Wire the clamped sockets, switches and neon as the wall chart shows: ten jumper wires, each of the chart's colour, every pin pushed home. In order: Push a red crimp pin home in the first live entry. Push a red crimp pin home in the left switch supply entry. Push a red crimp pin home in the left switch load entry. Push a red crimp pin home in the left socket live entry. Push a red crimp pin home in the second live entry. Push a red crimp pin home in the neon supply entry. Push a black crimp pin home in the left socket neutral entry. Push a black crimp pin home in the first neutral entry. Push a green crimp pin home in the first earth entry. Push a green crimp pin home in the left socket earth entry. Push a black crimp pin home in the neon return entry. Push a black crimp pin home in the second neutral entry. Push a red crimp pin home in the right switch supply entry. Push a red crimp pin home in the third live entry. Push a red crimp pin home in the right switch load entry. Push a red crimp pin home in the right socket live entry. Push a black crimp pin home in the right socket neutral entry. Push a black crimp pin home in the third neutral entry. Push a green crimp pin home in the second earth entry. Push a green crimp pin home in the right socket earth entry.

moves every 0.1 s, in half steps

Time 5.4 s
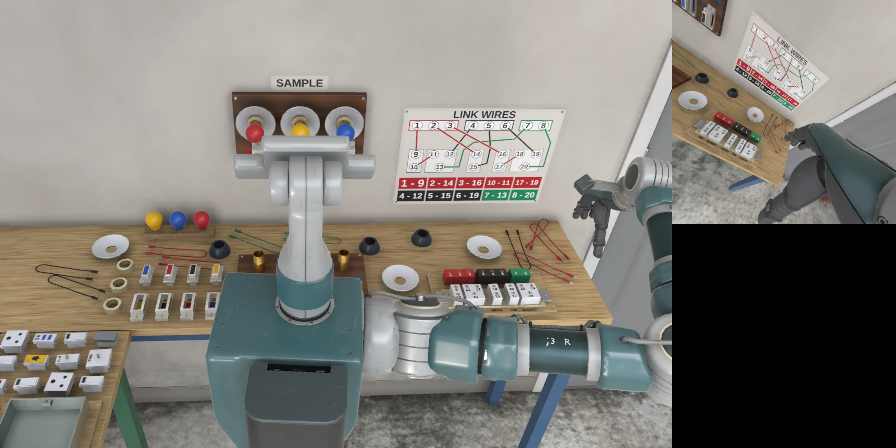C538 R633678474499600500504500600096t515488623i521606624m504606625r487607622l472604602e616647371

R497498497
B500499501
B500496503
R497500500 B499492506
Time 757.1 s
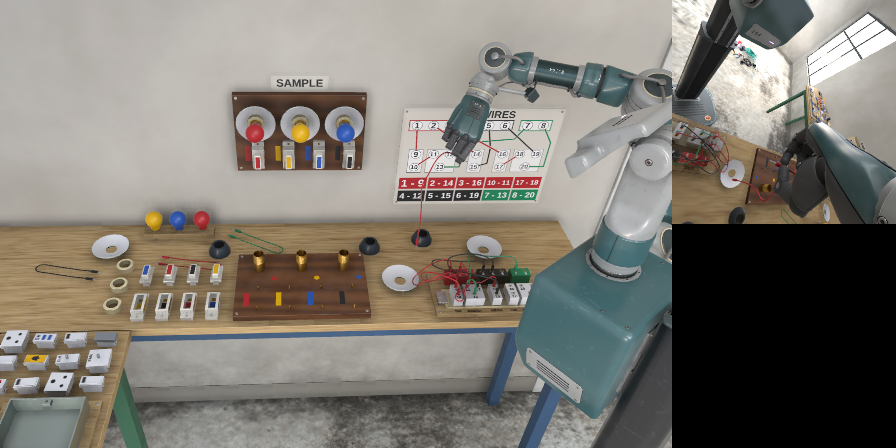C538 R577673531475597508470500405000t517538607i519553609m507545562r490543556l478542551e666628517

hold
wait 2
R503500500
R516502513501502501500
R530506529503506506500e531526508
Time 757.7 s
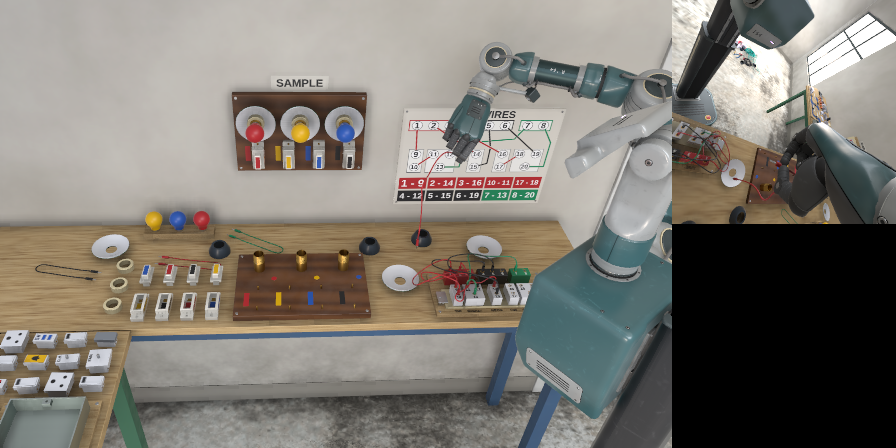C538 R578673532475597508469500405000t517538607i519553609m507545562r490543556l478542551e667628517

R544514549503510508500
R553528563504512510500
R553548569506514511500
R551566562507514516500t502516490i503484488
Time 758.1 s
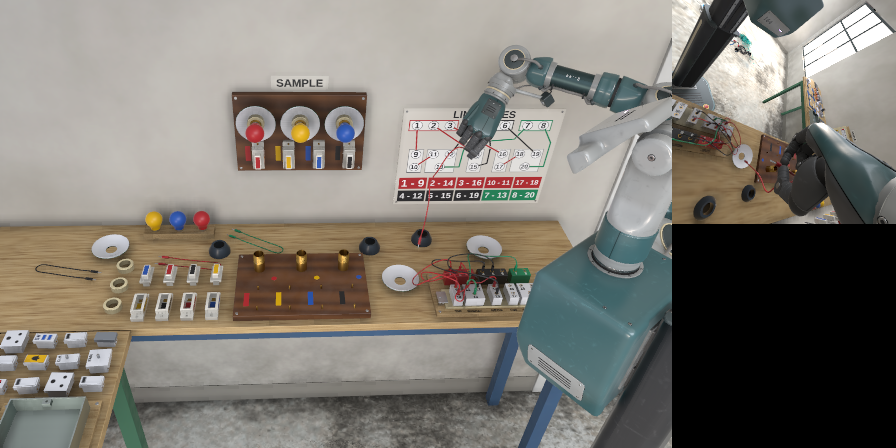C538 R587678543470595512463500407000t517538607i519553609m507545562r490543556l478542551e676636518

R550586532507514518500t502515491i503485489
R548596494510512521500
R544596459514508523500
R542592437516506524500
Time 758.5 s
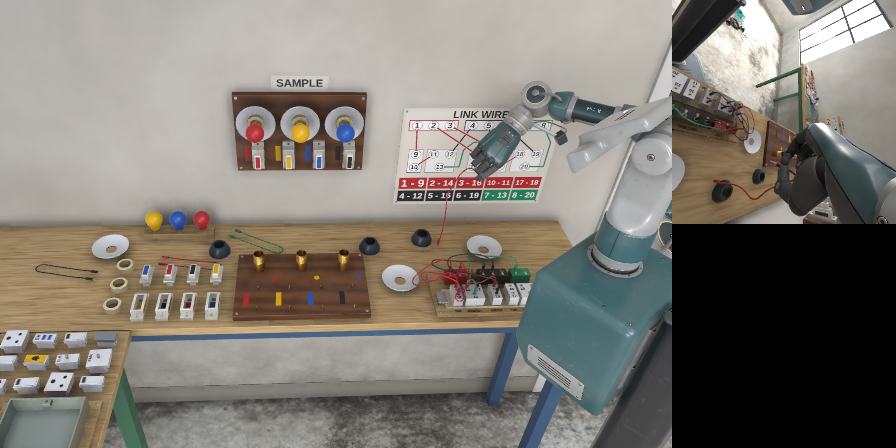C538 R598699547457587523454500411000t517538607i519553609m507545562r490543556l478542551e693650512

R539590429513506524500
R536588426513504524500
R536588426513504524500
R539588426513504524500e563542422
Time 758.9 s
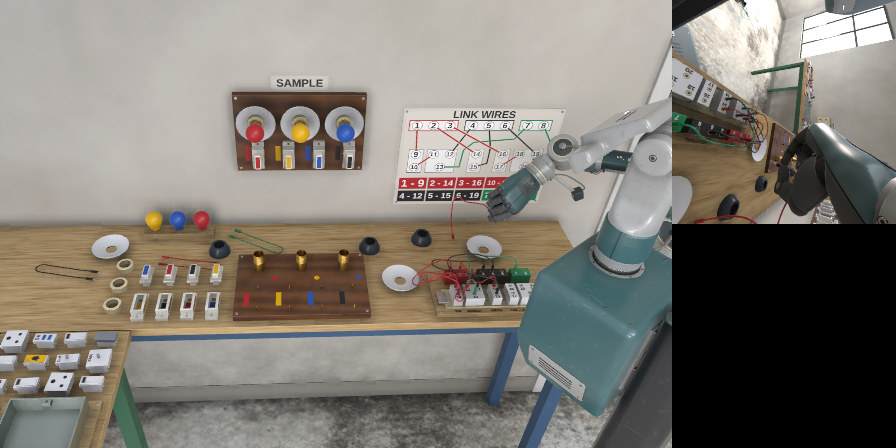C538 R605717533443576533451500413000t517538607i519553609m507545562r490543556l478542551e710665497

R539588426514504523500e553524423
R539588429513504521500e543506433
R535578436511504520500e529498450
R528566446510504515500e520494466
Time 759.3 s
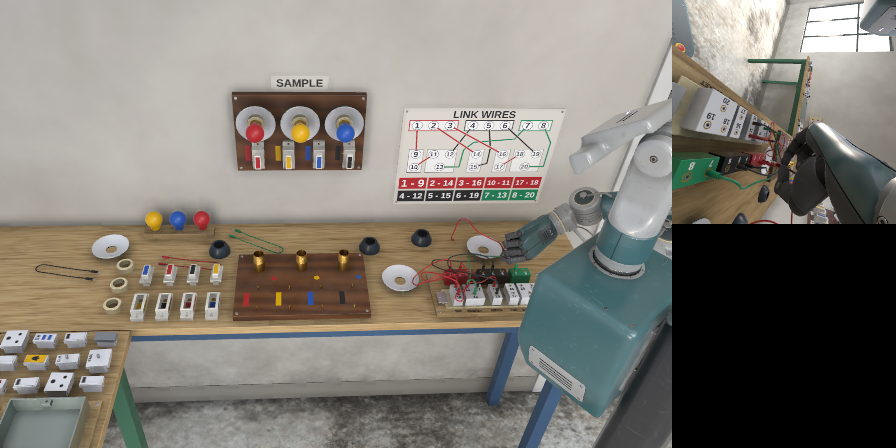C538 R613735519433562541447500415000t517538607i519553609m507545562r490543556l478542551e719667483

R520548460509502511500e511496480
R513532473506500508500e507500487
R507516487504500504500e501500496
hold
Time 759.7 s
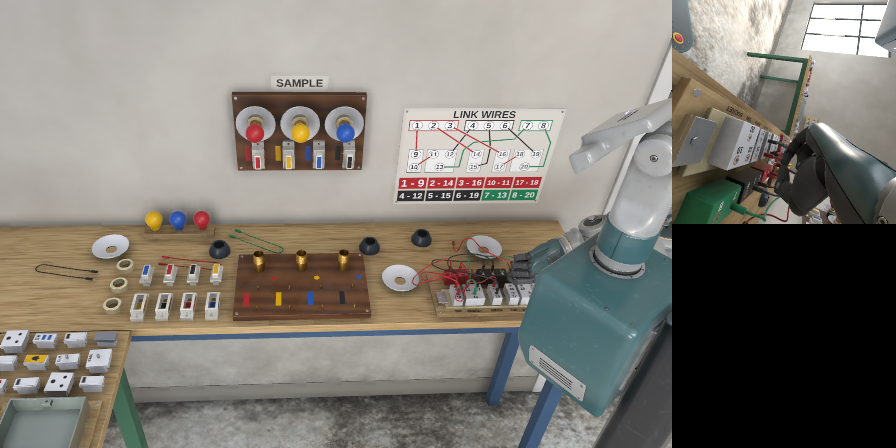C538 R617742513430556545446500416000t517538607i519553609m507545562r490543556l478542551e720667481

hold
R497500497
hold
hold
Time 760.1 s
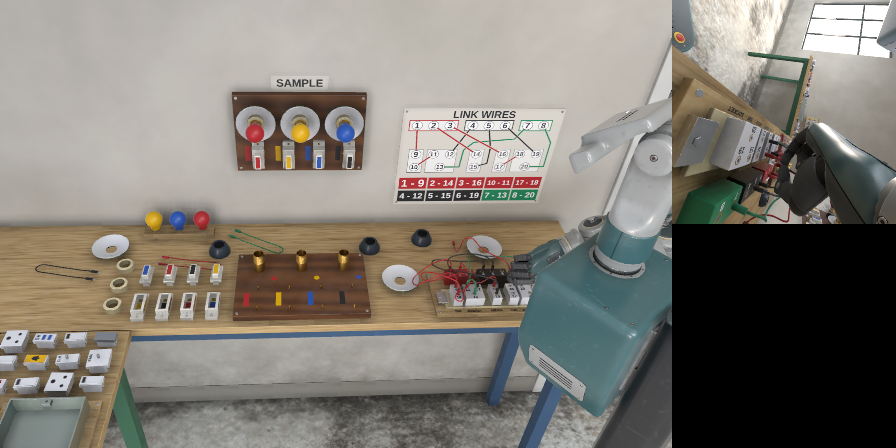C538 R617743513430556545446500416000t517538607i519553609m507545562r490543556l478542551e720667481

R499498499
hold
hold
hold
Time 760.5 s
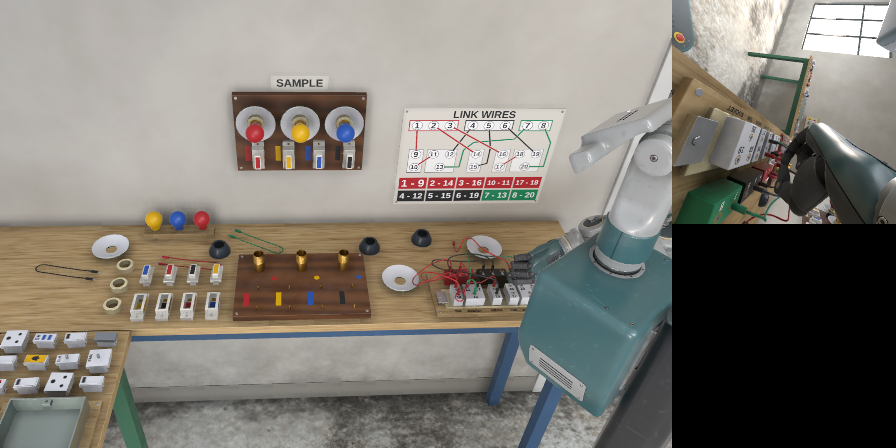C538 R617743513430556545446500416000t517538607i519553609m507545562r490543556l478542551e720667481

hold
hold
hold
hold
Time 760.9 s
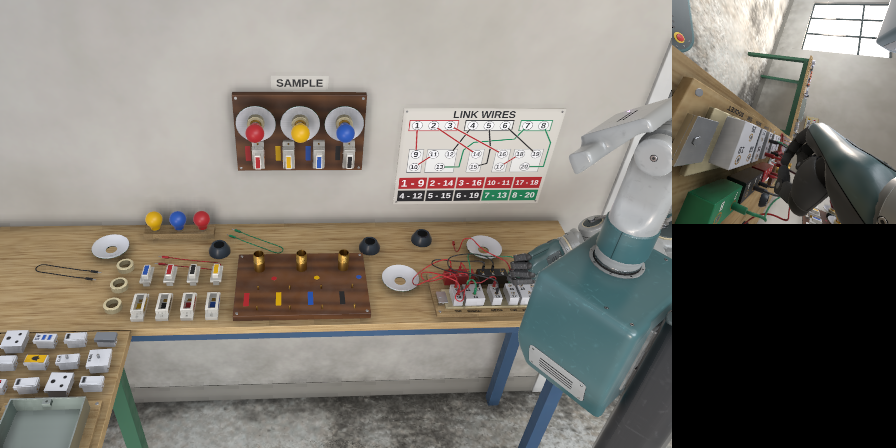C538 R617743513430556545446500416000t517538607i519553609m507545562r490543556l478542551e720667481

hold
hold
hold
hold
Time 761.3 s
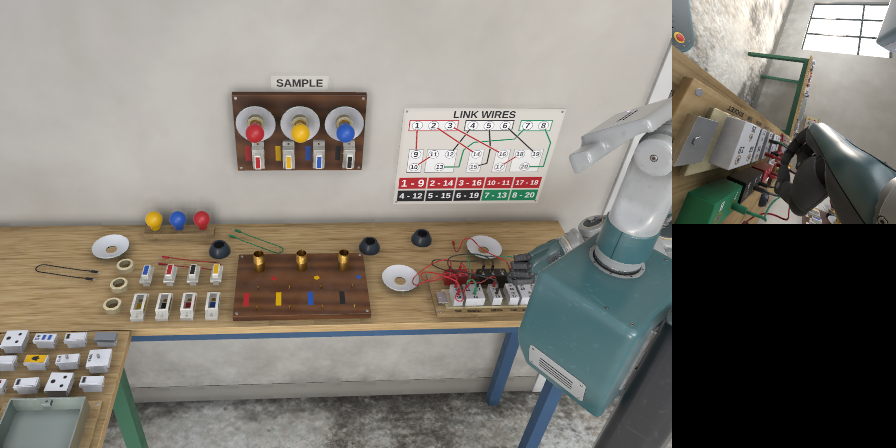C538 R617743513430556545446500416000t517538607i519553609m507545562r490543556l478542551e720667481

hold
R499500499
hold
hold
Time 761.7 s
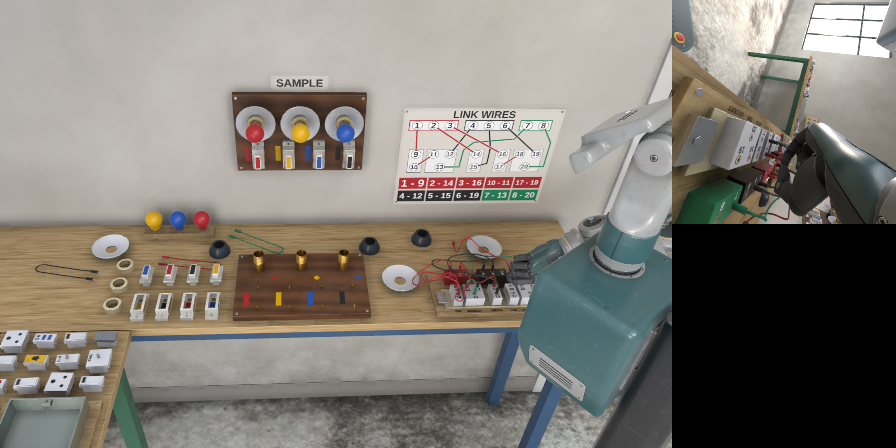C538 R617743513430556545446500416000t517538607i519553609m507545562r490543556l478542551e720667481

R499498499
hold
hold
hold
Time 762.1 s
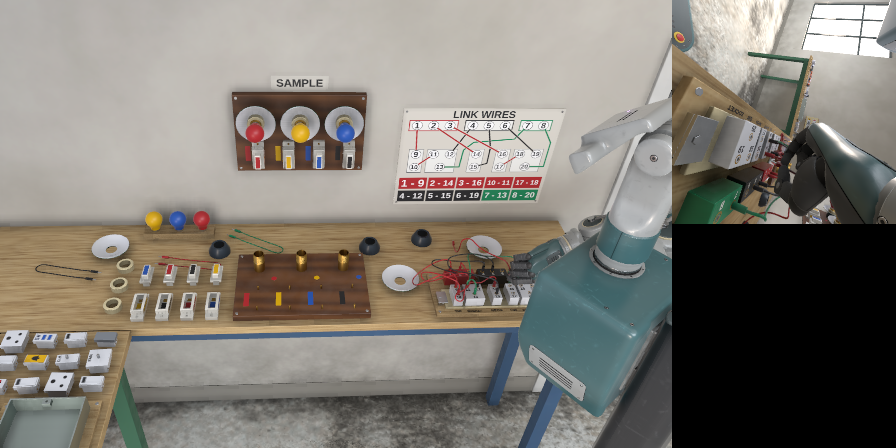C538 R617743513430556545446500416000t517538607i519553609m507545562r490543556l478542551e720667481

hold
hold
hold
hold
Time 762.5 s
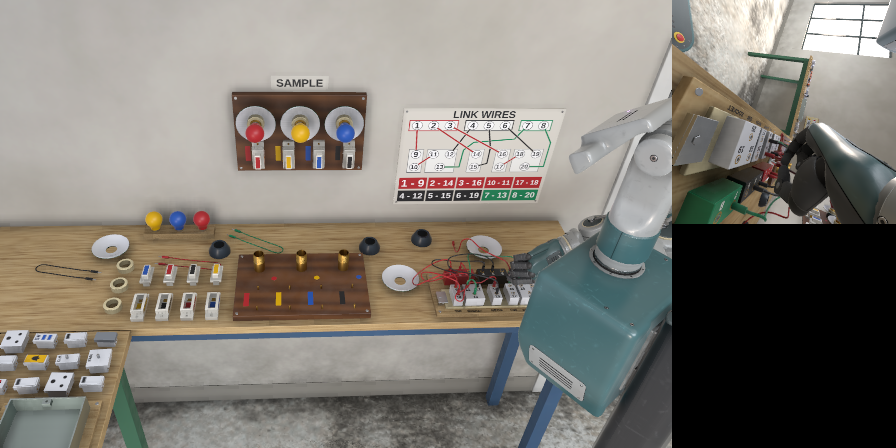C538 R617743513430556545446500416000t517538607i519553609m507545562r490543556l478542551e720667481

hold
hold
hold
hold
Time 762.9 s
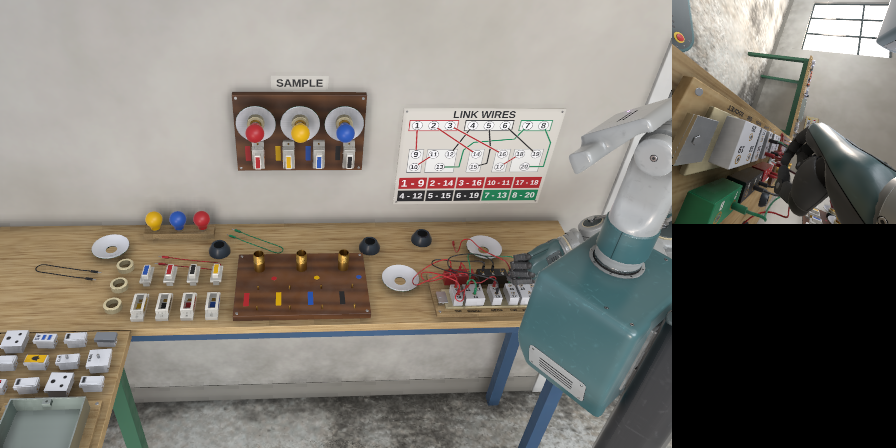C538 R617743513430556545446500416000t517538607i519553609m507545562r490543556l478542551e720667481

hold
hold
hold
hold
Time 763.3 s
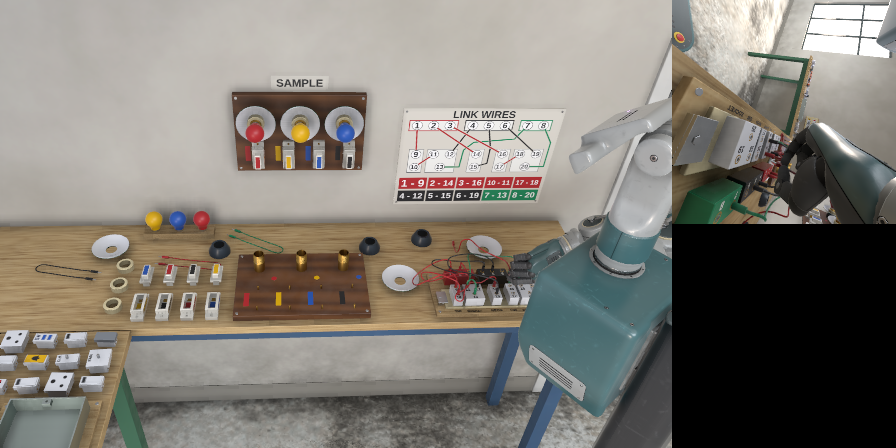C538 R617743513430556545446500416000t517538607i519553609m507545562r490543556l478542551e720667481

hold
hold
hold
hold
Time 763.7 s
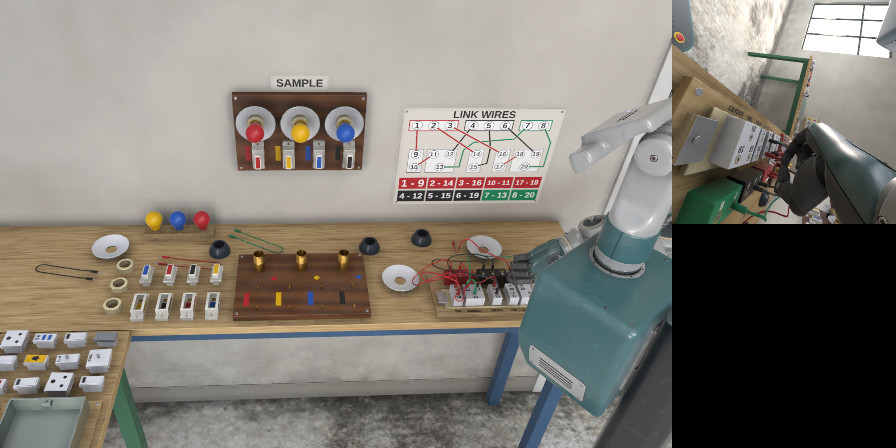C538 R617743513430556545446500416000t517538607i519553609m507545562r490543556l478542551e720667481

hold
hold
hold
hold
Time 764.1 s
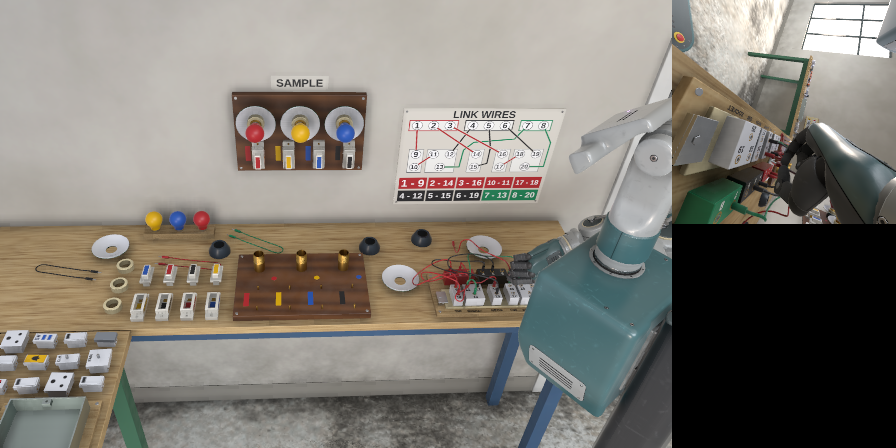C538 R617743513430556545446500416000t517538607i519553609m507545562r490543556l478542551e720667481

hold
hold
hold
hold
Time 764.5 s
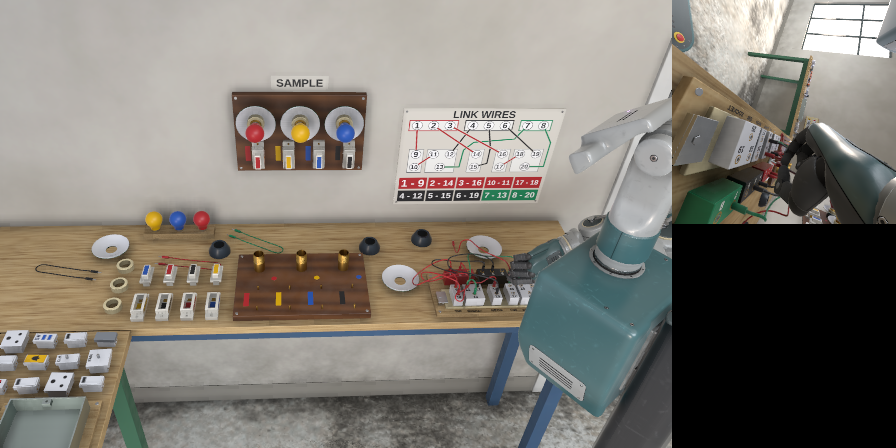C538 R617743513430556545446500416000t517538607i519553609m507545562r490543556l478542551e720667481

hold
hold
hold
hold
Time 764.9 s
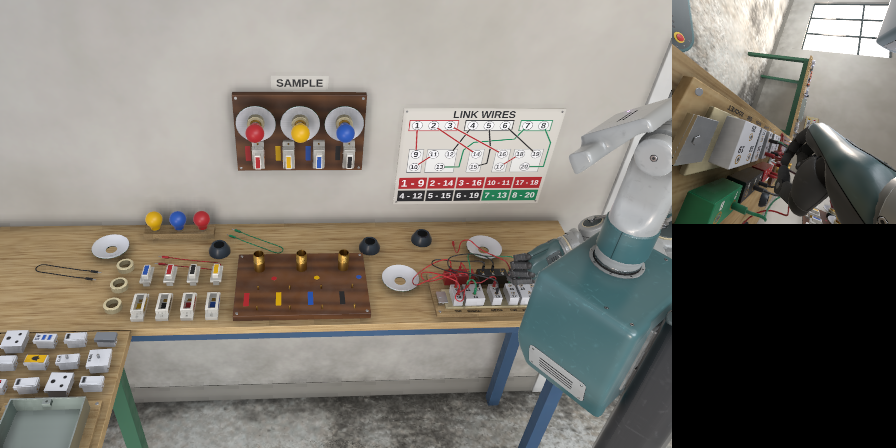C538 R617743513430556545446500416000t517538607i519553609m507545562r490543556l478542551e720667481

hold
hold
hold
hold
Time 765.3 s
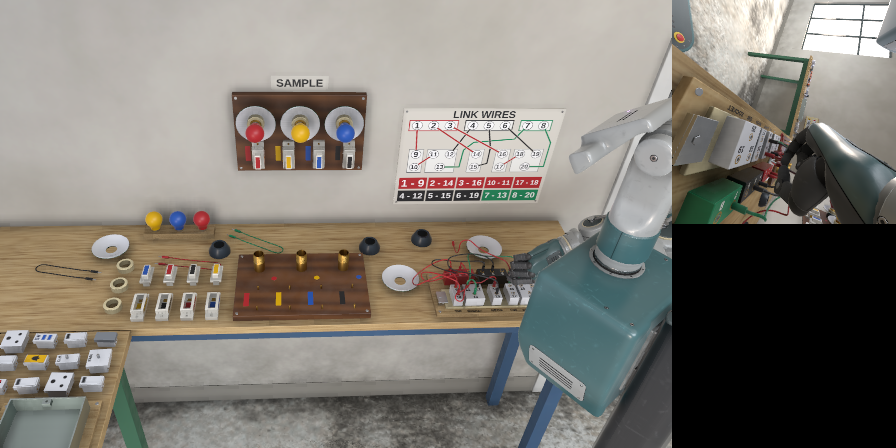C538 R617743513430556545446500416000t517538607i519553609m507545562r490543556l478542551e720667481

hold
hold
hold
hold
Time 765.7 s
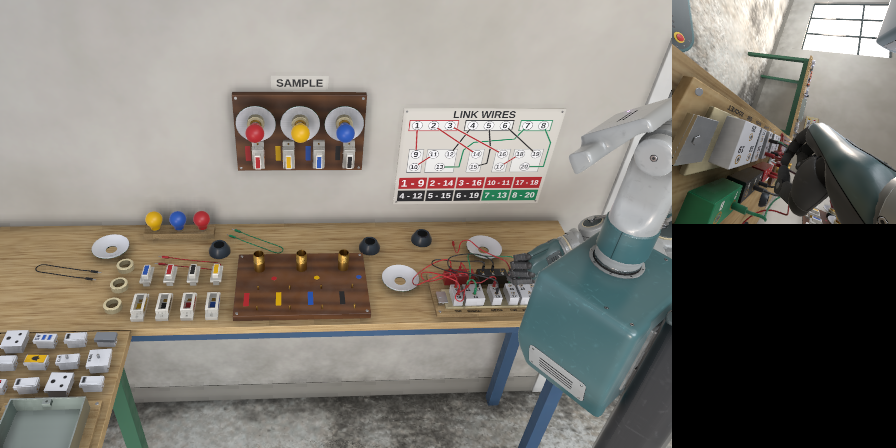C538 R617743513430556545446500416000t517538607i519553609m507545562r490543556l478542551e720667481

hold
hold
R493486496499500499500
R486472492497500497500
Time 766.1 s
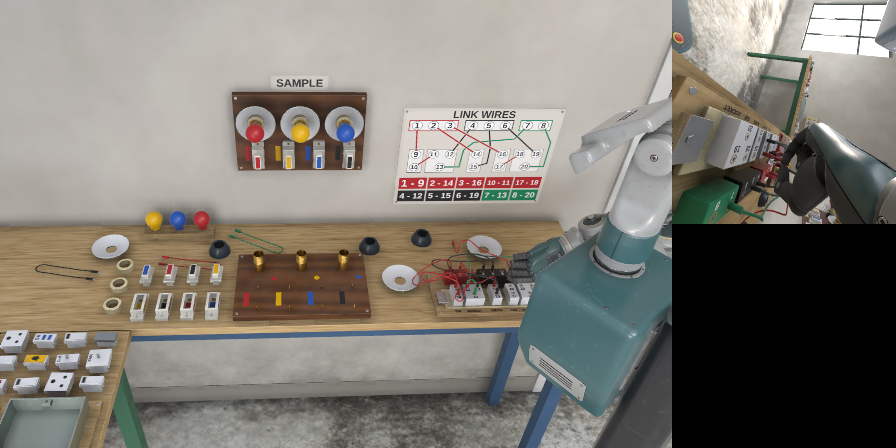C538 R616741513430556544446500416000t517538607i519553609m507545562r490543556l478542551e720666481

R477458489497500494500
R467450485496500490500
R457446481494500489500
R448444476491500489500
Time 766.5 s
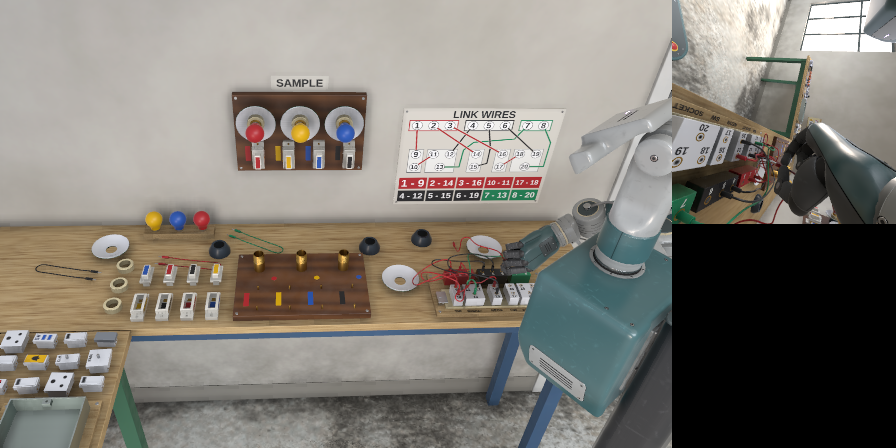C538 R609731509434563542446501416000t517538607i519553609m507545562r490543556l478542551e719662483

R443446475490500487500
R439452474490500485500
R443462475491500486500
R450470476491500489500
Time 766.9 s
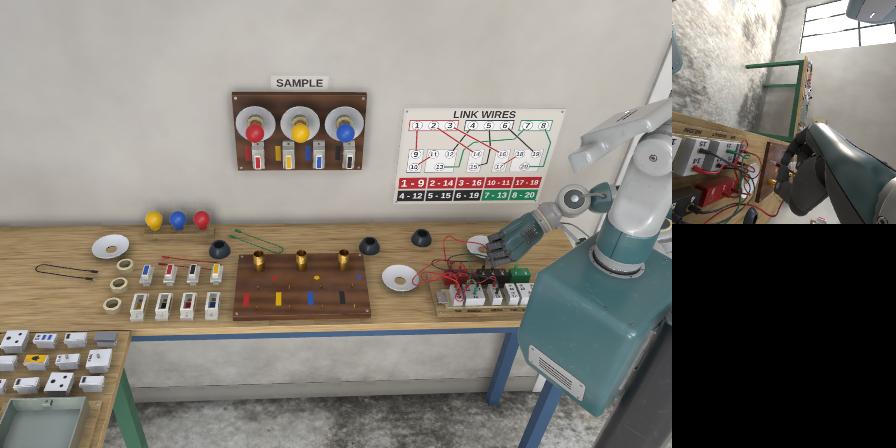C538 R597722504441572537447501415000t517538607i519553609m507545562r490543556l478542551e713662492

R460476480493502490500
R472484486496502493500
R496498496500500500500
R521510504503500506500
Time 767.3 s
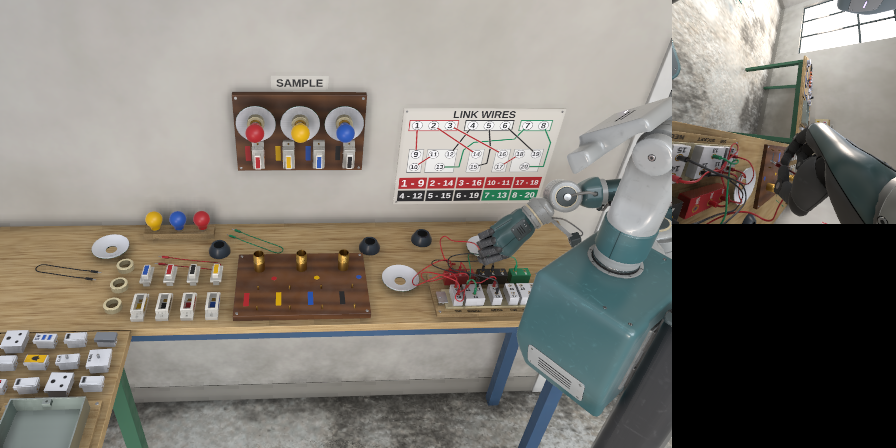C538 R594720503443574536447500415000t517538607i519553609m507545562r490543556l478542551e709663498

R541522512504500510500
R548530517507500513500
R555540521510500513500
R557546522511500514500
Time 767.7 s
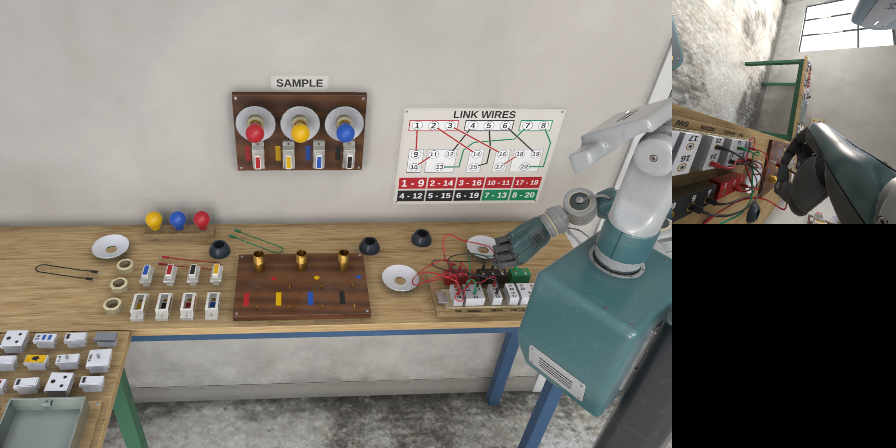C538 R604727507437567540446500416000t517538607i519553609m507545562r490543556l478542551e716660489

R554552522510500515500
R550554521510500513500e518518470
R543552517509500511500
R531548511506500508500
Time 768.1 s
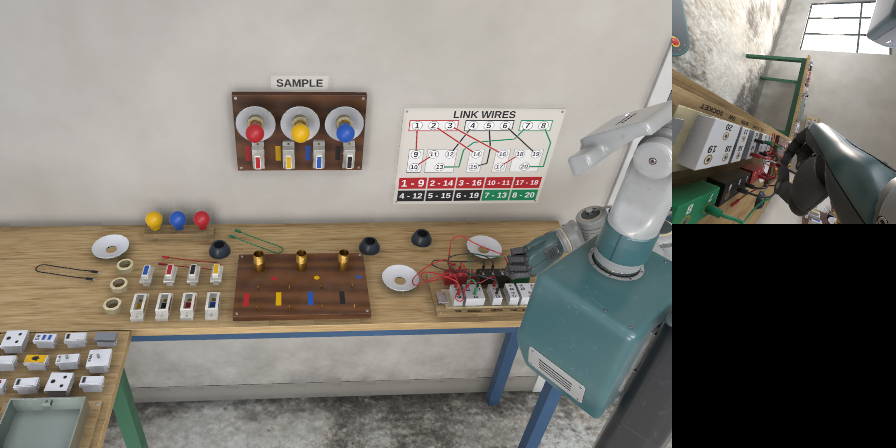C538 R614738512431558544446499416000t517538607i519553609m507545562r490543556l478542551e720663482

R518536507504500504500
R509526503504500501500
R504514501
R501504499
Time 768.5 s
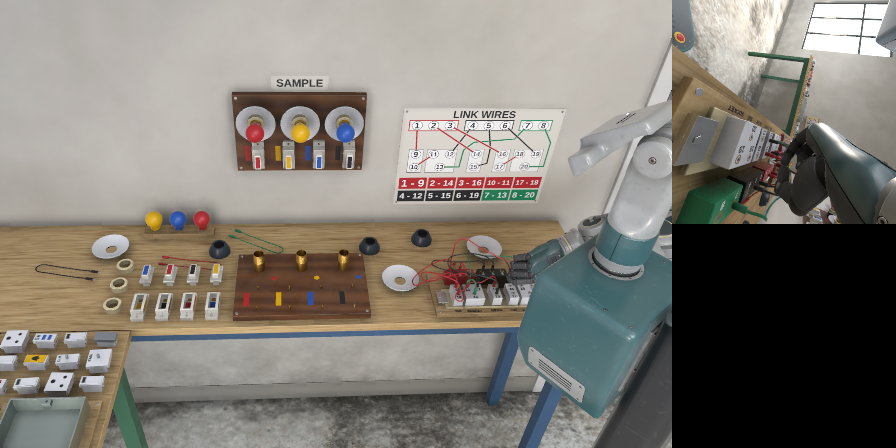C538 R617743513430556545446500416000t517538607i519553609m507545562r490543556l478542551e719665483

hold
hold
hold
hold
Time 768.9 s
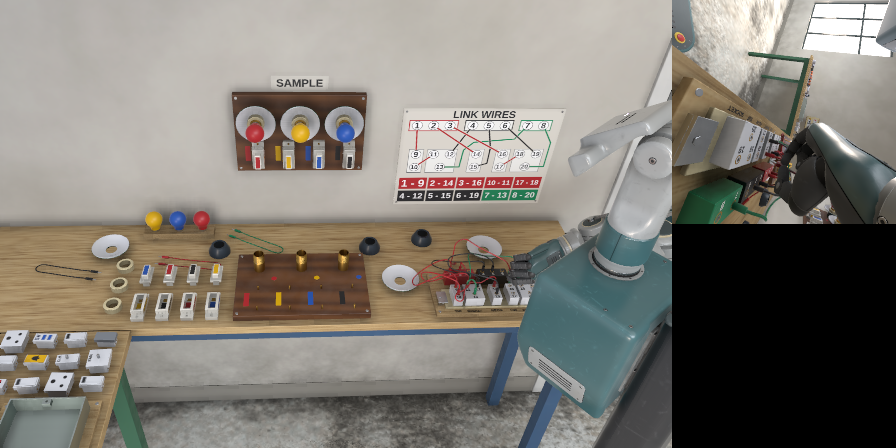C538 R617743513430556545446501416000t517538607i519553609m507545562r490543556l478542551e719665483

hold
hold
hold
hold
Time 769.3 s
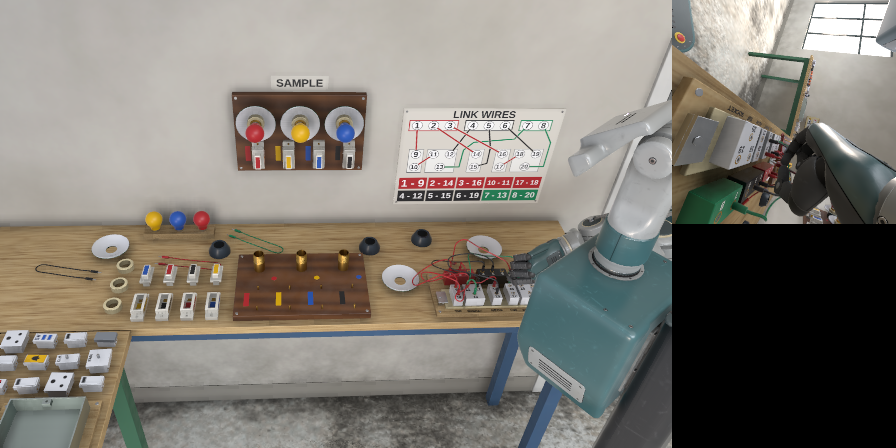C538 R617743513430556545446501416000t517538607i519553609m507545562r490543556l478542551e719664483

hold
hold
hold
hold
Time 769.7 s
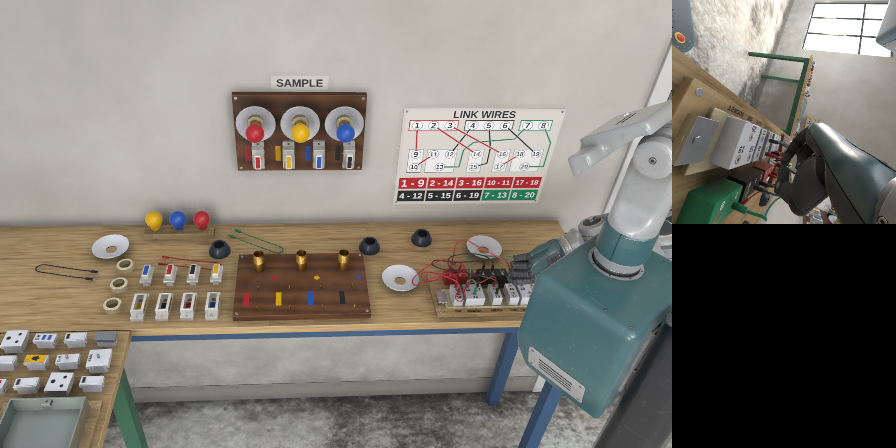C538 R617743513430556545446501416000t517538607i519553609m507545562r490543556l478542551e719664483

hold
hold
hold
hold
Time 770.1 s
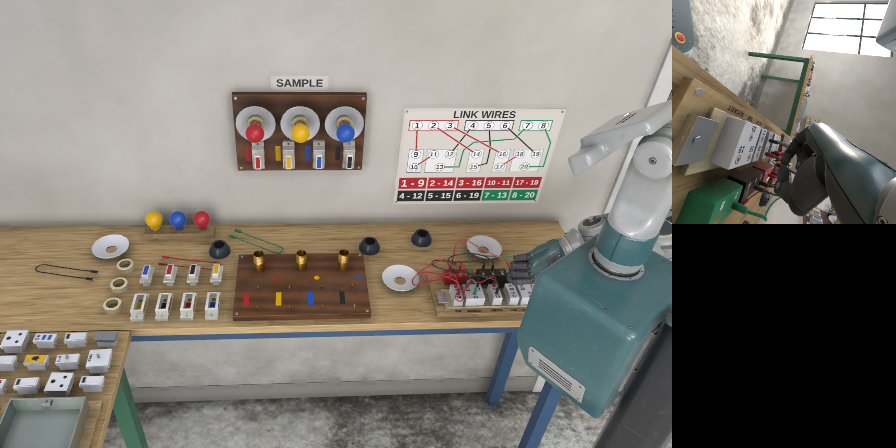C538 R617743513430556545446501416000t517538607i519553609m507545562r490543556l478542551e719664483

hold
hold
hold
hold
